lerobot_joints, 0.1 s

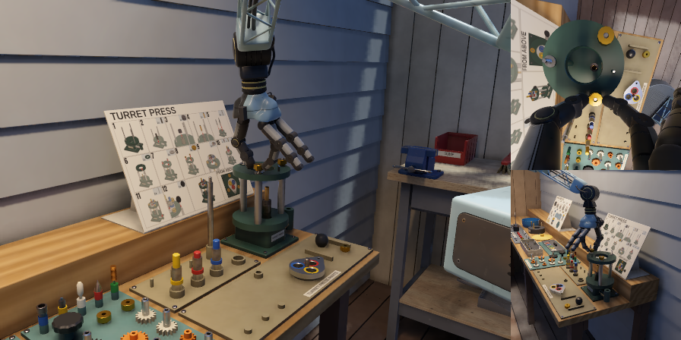R joints -37 62 -55 80 47 60 128, 862 63 242, 6 -12 -99, -87 -50 1, 22, tips 0 -24 177, 30 126 155, 0 21 178, -30 126 155. Torso joints 696. Camera -99 604 488, 85 -47 -24, -48 -88 2
{"j1.pos": -37.2, "j2.pos": 61.6, "j3.pos": -54.7, "j4.pos": 79.7, "j5.pos": 46.6, "j6.pos": 59.6, "j7.pos": 127.7, "grip.pos": 14, "thumb_x.pos": 0.0, "thumb_y.pos": -24.4, "thumb_z.pos": 177.1, "index_x.pos": 30.3, "index_y.pos": 126.3, "index_z.pos": 155.2, "middle_x.pos": 0.0, "middle_y.pos": 20.6, "middle_z.pos": 178.5, "ring_x.pos": -30.3, "ring_y.pos": 126.3, "ring_z.pos": 155.2, "t1.pos": 695.6}

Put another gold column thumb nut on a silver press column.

{"j1.pos": -37.6, "j2.pos": 64.9, "j3.pos": -58.3, "j4.pos": 76.2, "j5.pos": 48.2, "j6.pos": 65.5, "j7.pos": 148.4, "grip.pos": 5, "thumb_x.pos": 0.0, "thumb_y.pos": -19.4, "thumb_z.pos": 175.6, "index_x.pos": 30.3, "index_y.pos": 126.6, "index_z.pos": 155.0, "middle_x.pos": 0.0, "middle_y.pos": 13.0, "middle_z.pos": 175.7, "ring_x.pos": -30.3, "ring_y.pos": 126.3, "ring_z.pos": 155.1, "t1.pos": 695.6}
